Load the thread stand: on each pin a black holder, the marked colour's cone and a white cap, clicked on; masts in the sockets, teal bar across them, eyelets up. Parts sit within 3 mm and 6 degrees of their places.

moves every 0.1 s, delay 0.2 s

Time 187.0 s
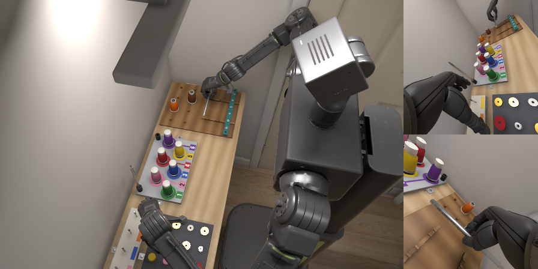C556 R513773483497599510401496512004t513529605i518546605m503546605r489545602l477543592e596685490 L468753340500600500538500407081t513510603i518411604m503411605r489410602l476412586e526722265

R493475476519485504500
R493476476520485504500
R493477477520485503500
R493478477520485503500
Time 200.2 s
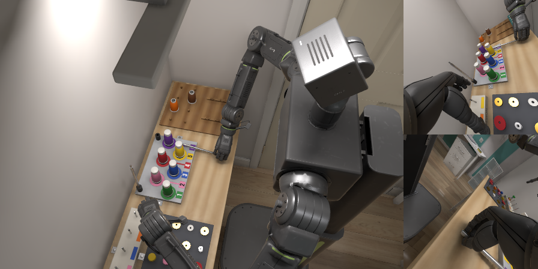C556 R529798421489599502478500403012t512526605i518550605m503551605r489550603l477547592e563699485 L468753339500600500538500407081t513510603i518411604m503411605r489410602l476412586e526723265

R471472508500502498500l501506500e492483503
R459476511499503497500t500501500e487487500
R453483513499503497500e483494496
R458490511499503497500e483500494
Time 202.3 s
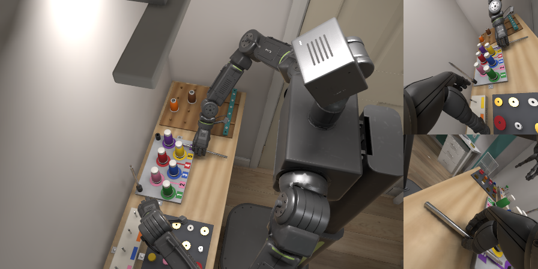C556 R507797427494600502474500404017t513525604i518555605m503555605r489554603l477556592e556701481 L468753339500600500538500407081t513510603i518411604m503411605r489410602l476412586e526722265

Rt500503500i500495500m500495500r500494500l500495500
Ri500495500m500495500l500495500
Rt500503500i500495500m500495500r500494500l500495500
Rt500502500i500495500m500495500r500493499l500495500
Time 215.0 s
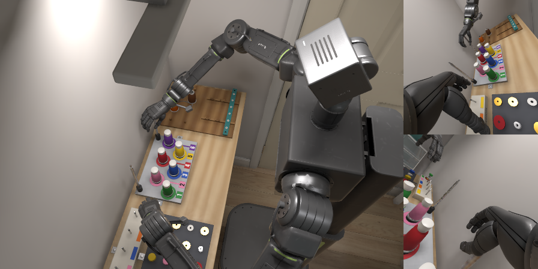C556 R456763434463589473432455443028t512519605i518560606m503560605r489560602l477562592e540687477 L469753339500600500538500407081t513510603i518411604m503411605r489410602l476412586e526722265

R503437500
R509435501499501500500
R522451507501505497500
R535472514503510495500
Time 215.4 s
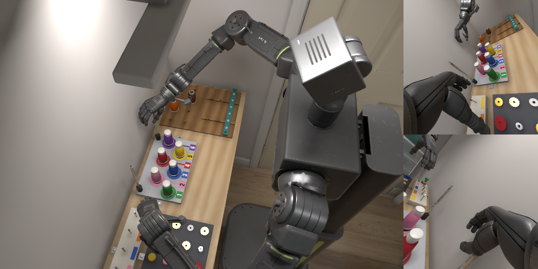C556 R456751434463588471431453444028t512519605i518560606m503560605r489560602l477562592e543678480 L468753340500600500538499407081t513510603i518411604m503411605r489410602l476412586e526722265

R547493520504514493500
R553504523504516492500
R547507520504514493500
R536507515503510495500
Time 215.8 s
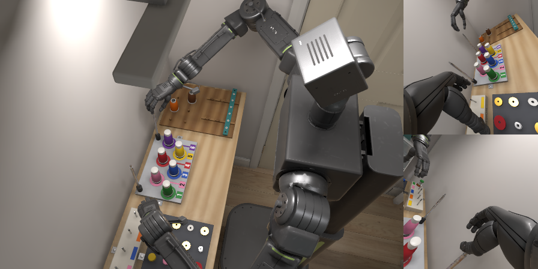C556 R465739438465591477424458450028t512519605i518560606m503560605r489560602l477562592e556671487 L468753339500600500538500407081t513510603i518411604m503411605r489410602l476412586e526722265

R521504508502506497500
hold
hold
hold
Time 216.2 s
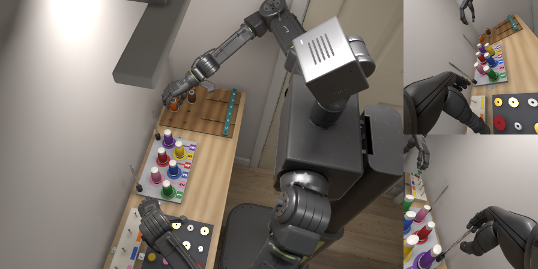C556 R479741444468594485415465460028t512519605i518560606m503560605r489560602l477562592e571675491 L469753340500600500538500407081t513510603i518411604m503411605r489410602l476412586e526722265

hold
hold
R509505504500502499500t500496500i500504500m500504501r500504500l500504500
R518512509500505497500
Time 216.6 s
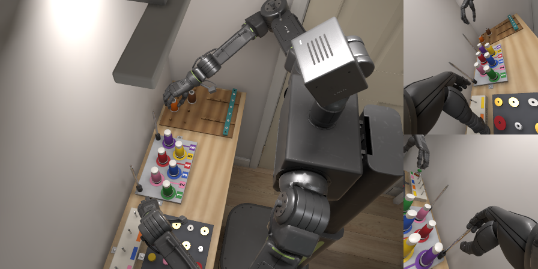C556 R479741445469594486415466460028t512519605i518560606m503560605r489560602l477562592e572676491 L468753340500600500538500407081t513510603i518411604m503411605r489410602l476412586e526722265

R531523517501509495500m500503500
R542530524501513493500
R549535528501515492500
R552537530501516491500
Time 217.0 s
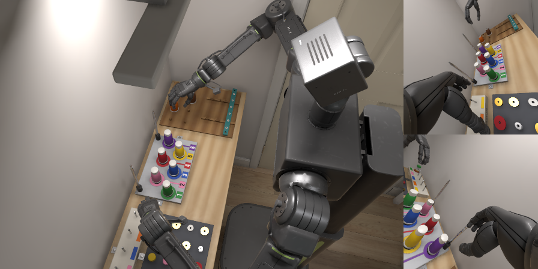C556 R486747448472595488411469466035t512516605i518564606m503563605r489564602l477565592e577677492 L468753339500600500538500407081t513510603i518411604m503411605r489410602l476412586e526722265

R552537530501516491500
R552538530501517491500
R552538530502517491500
R552538529502516491500
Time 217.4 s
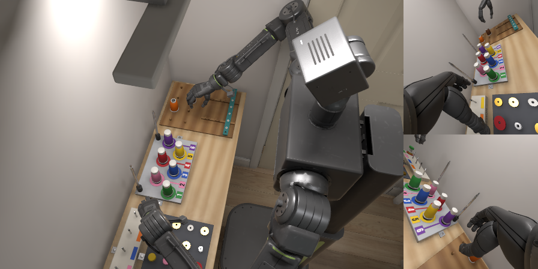C556 R504759459480598493404479484036t512515605i518564606m503563605r489564602l477565592e590679492 L469753340500600500538500407081t513510603i518411604m503411605r489410602l476412586e526722265

R552537530501516491500
R552537530501515491500
R552538530501515492500
R549538528501514492500
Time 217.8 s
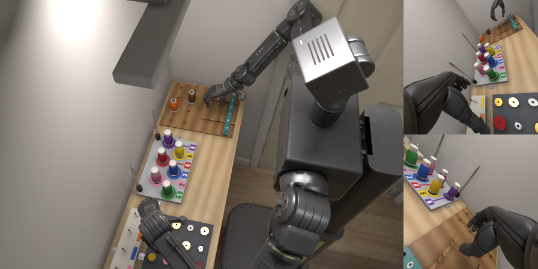C556 R521772469489599498401489503036t512515605i518564606m503563605r489564602l477565592e596678491 L468753340500600500538500407081t513510603i518411604m503411605r489410602l476412586e526722265

R539533522501512493500
R527525514501509494500
R515514508501506497500
hold
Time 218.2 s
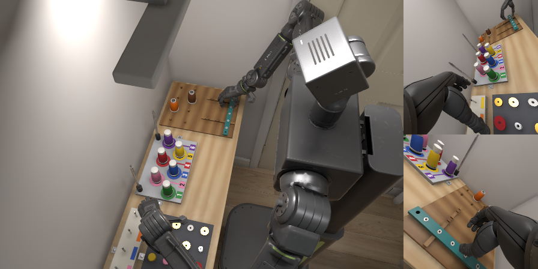C556 R537785478498600499402498518036t512515605i518564606m503563605r489564602l477565592e598678491 L469753340500600500538500407081t513510603i518411604m503411605r489410602l476412586e526722265

hold
R501500499
hold
hold
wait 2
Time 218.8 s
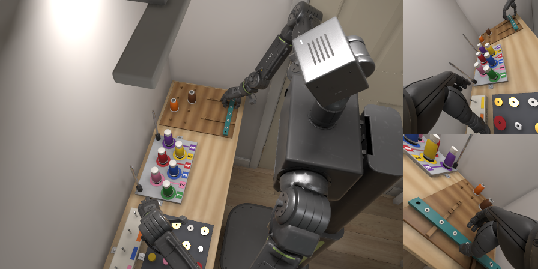C556 R539787480500600500402500522036t512515605i518564606m503563605r489564602l477565592e597679491 L468753340500600500538500407081t513510603i518411604m503411605r489410602l476412586e526722265

R500499499
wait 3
R499509500
R499518501500501500500t501505500i500496500m500497500r500498500l500499500
R499523501t501507500i500494500m500495500r500495500l500497500
R500521500i500494500
R501513499t500506500i500493500m500495500r500495500l500497500
